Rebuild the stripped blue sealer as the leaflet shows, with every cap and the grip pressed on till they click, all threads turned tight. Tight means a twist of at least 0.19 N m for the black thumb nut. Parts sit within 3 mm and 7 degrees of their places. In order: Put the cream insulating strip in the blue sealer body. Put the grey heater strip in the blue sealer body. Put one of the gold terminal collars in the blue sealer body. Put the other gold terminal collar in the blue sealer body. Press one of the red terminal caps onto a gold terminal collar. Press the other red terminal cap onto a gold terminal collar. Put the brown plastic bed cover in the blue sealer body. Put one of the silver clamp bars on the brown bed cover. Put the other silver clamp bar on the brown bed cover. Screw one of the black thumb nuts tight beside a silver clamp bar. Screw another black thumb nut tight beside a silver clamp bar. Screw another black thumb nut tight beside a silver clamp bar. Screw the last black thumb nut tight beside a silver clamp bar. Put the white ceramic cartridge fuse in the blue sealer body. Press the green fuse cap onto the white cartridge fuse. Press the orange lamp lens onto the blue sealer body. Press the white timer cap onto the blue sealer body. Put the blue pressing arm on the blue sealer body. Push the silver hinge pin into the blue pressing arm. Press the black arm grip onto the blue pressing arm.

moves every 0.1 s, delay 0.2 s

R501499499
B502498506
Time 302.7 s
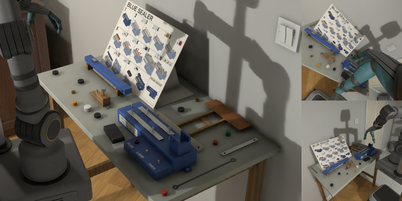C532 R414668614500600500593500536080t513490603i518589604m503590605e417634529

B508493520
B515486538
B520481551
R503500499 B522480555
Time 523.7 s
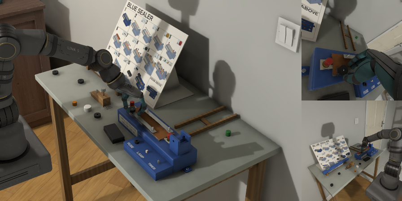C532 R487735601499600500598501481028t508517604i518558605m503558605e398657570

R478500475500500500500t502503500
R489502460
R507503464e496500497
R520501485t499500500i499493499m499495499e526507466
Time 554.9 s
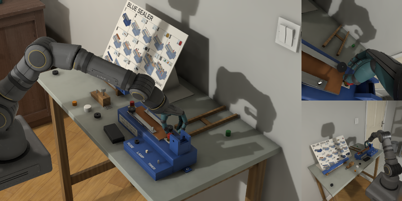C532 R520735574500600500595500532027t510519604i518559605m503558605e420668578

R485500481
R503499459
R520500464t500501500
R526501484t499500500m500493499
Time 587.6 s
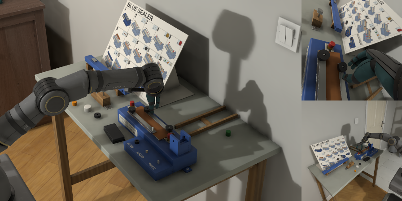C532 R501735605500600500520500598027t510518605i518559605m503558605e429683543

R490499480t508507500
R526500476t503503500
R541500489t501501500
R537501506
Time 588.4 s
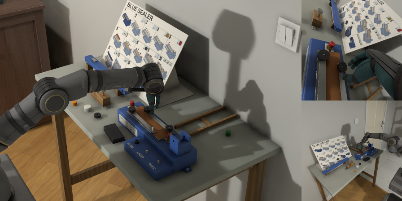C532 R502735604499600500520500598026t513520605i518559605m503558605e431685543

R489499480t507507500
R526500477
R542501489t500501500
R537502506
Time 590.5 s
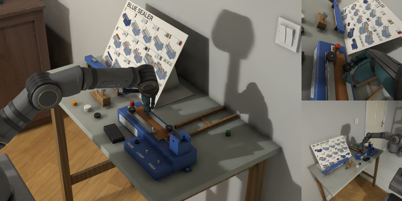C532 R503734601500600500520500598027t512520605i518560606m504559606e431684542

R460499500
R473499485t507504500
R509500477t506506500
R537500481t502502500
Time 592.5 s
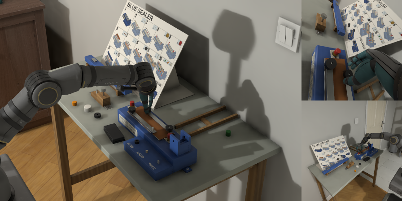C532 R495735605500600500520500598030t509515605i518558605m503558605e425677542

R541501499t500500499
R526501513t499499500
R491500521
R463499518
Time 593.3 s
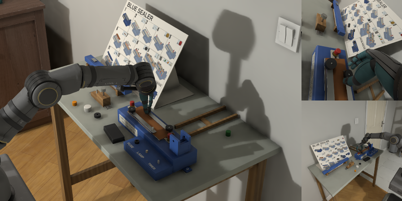C532 R494735605500600500520500598029t511517605i518558605m503558605e423675541

R541501498
R526501513
R491500522
R464499520
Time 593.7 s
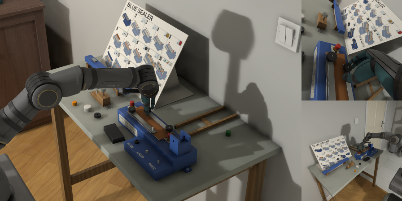C532 R503735601500600500520500598026t513520605i518560606m504559606e431684542

R466499504
R480499494t508503500
R500499491t511507500
R513500491t504503500
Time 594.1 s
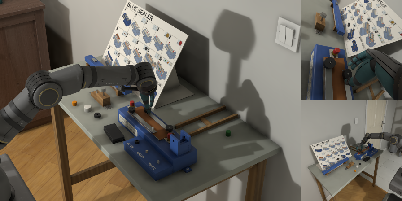C532 R496735605500600500520500598031t504514604i518558605m503558605e426678542

R513500494t500501500
Rt499500500
hold
hold
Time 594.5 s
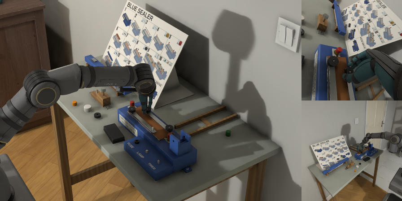C532 R498735603500600500520500598025t514520605i518558605m503558605e427678541

R500500500
hold
Rt500505500i500495500m500495500
hold
Rt500505500i500494500m500494500
Rt500501500i500498500m500499500
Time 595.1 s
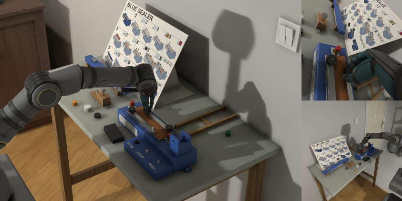C532 R498735603500600500520500598023t513521605i518557605m503557605e427679542

Rt501512496i500492497m500496498
Rt502523491i499485494m500493496
Rt503530487i499481492m500490495
hold
Ri499481493
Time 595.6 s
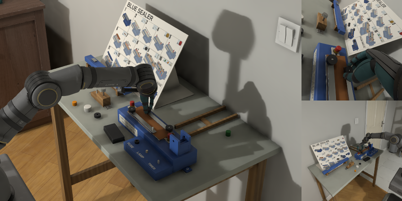C532 R498735603500600500520500598017t513524604i518554605m503553605e427679542

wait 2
R501499500500505500500
R501499500500510500500
R501499500500516500500
R501499500500520499500
R501499500500523499500
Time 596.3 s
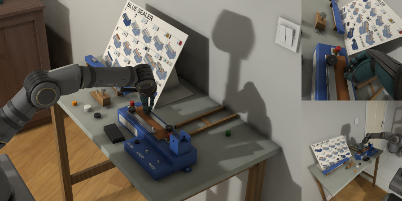C532 R498735603500600500524500597016t512525604i519553605m502553605e426678542

R502499500500524499500
R502499499500525500500
R501499499500525500500t509528488
R501499499500524500500
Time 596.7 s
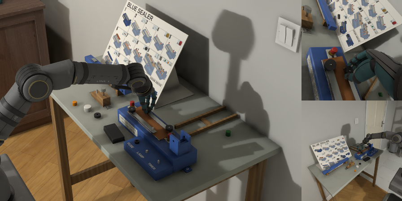C532 R498735603500600500550500587016t509525604i519553605m503553605e419672543

R501499499500524500500e482495515
R501499499500522500500t512528488
R501499499500519499500
R501499499500514499500
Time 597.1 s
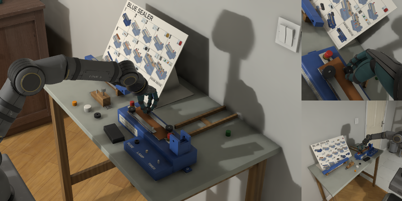C532 R498735603500600500570500572015t507525604i519553605m503553605e415670546

R501499499500510500500t513528487i498482492
R501499499500507500500
R501499499500506500500
R501499500500506500500t514529488i496482492
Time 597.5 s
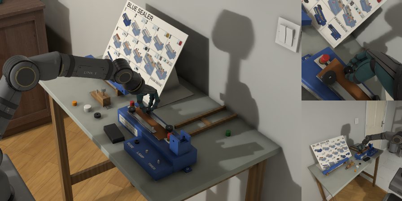C532 R498735603500600500582500558015t508525604i520552605m503553605e411670550

R500499500500506500500
R500499499500505500500t515529487m501491497
R500499499500505500500
R500499499500505500500t515530486i501482493m501492497
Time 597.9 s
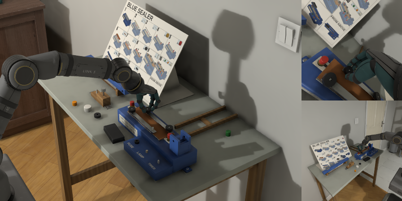C532 R498735603500600500586500552016t508524604i516553605m503553604e410670551

R500499499499506500500
R500499500499506500500
R500499500500506500500
R500499500500506500500
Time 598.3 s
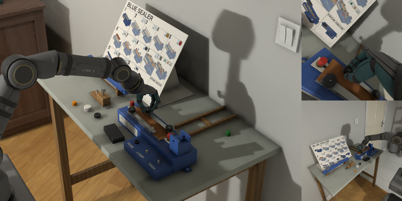C532 R498735603500600500588500548016t511524604i517554605m503553605e409670552

R500499500500506500500
R500499500500506500500
R500500500500499500500
hold
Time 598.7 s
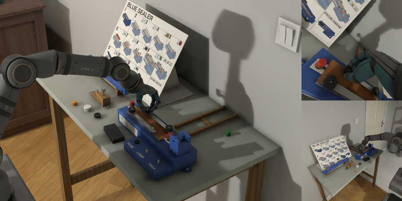C532 R498735603500600500591500542016t511524604i517554605m503553605e408671554

hold
hold
hold
Rt510520493i500487495m500495498
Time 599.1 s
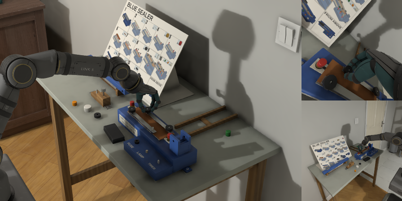C532 R498735603500600500590500544016t511524604i517554605m503553605e408671553

Rt503505499i500497499m500499500
Rt500499500i500501500m500501500
Rt500499500i499501500m500501500
Rt501498500i499502500m500502500
Rt501498500i500502500m500502500
Rt502493500i500507500m500507500
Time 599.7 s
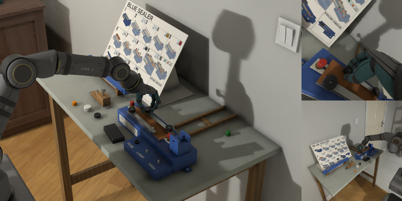C532 R498735603500600500590500543020t510522604i517555605m503554605e408671553

Rt502493500i501508500m500508500
Rt502496500i501504500m500506500
hold
hold
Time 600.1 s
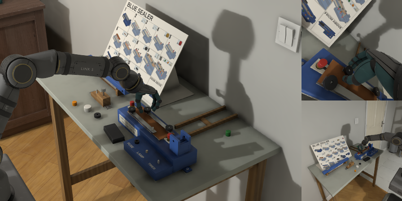C532 R498735603500600500590500543034t512515604i517563605m503562605e408671553

hold
hold
hold
R501499499
R501499498
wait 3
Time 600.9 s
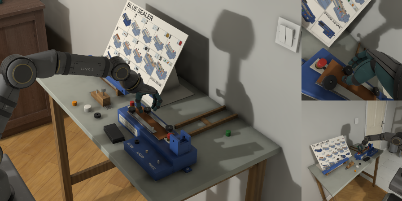C532 R498735603500600500590500543034t512516604i518562605m503563605e408671553

R500490500500499500500
R500479500500498500500
R497470501500492500500
R493467502500486500500
R486468505500481500500
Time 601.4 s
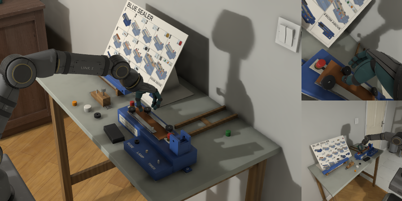C532 R498732603500600500590500544034t512516604i518562605m503563605e408670553

R480470507500479500500
R475476509501477500500
R472482510500477501500
R469488511500476501500
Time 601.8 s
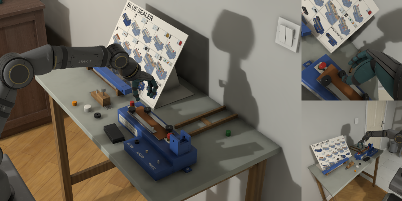C532 R493720605501600500578500563034t512516604i518562605m503563605e406666546

R466492513500476501500
R462495514500476500500
R459498515500477500500
R458502515500477500500
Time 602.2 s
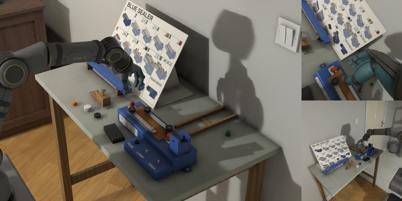C532 R484716608500600500560500580034t512516604i518562605m503563605e405663543

R460506515500477501500
R464511514500476501500
R468515512500476501500
R472520510501476501500
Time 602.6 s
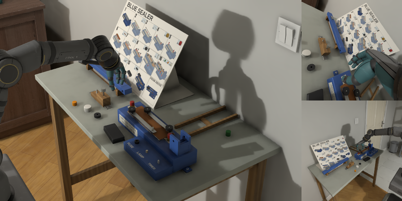C532 R470717613501600500536500593034t512516604i518562605m503563605e401661540

R476523509501477501500
R481528507500477501500
R485530506500477500500
R489534504500477500500
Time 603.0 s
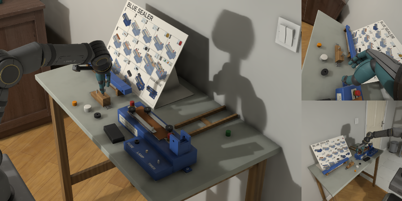C532 R458724618500600500505500600034t512516604i518562605m503563605e403662541

R492535503500477500500
R494533502500480501500
R497529501500484500500
R498522500500489500500
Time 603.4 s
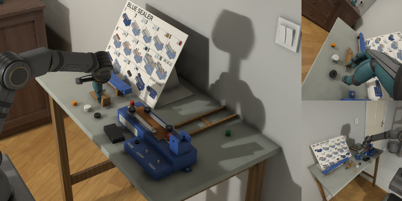C532 R454736619500600500478500598034t512516604i518562605m503563605e409666544

R500514500500493500500
R500507499
hold
R500501499500499500500
